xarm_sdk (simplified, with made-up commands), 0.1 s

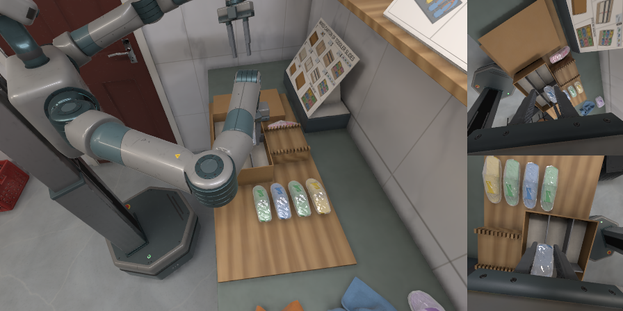R 533 -414 987, 0 0 -100, -87 50 0, 42. L 695 -163 1189, -14 -37 -92, 61 -77 21, 48. Base. Camera 169 -900 1631, 33 56 -76, 81 -58 -8
right.set_servo_cartesian([532.6, -413.6, 986.7, -179.9, -0.3, -119.9])
right.set_gripper_position(277)
left.set_servo_cartesian([694.7, -163.3, 1188.6, 167.1, 19.3, 33.9])
left.set_gripper_position(318)
base.move(0.0, 0.0, 0.0)

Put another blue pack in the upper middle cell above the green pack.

right.set_servo_cartesian([544.1, -344.5, 986.4, -180.1, 0.1, -119.8])
right.set_gripper_position(244)
left.set_servo_cartesian([694.4, -163.7, 1189.0, 167.1, 19.3, 33.9])
base.move(0.1, 0.1, 0.0)
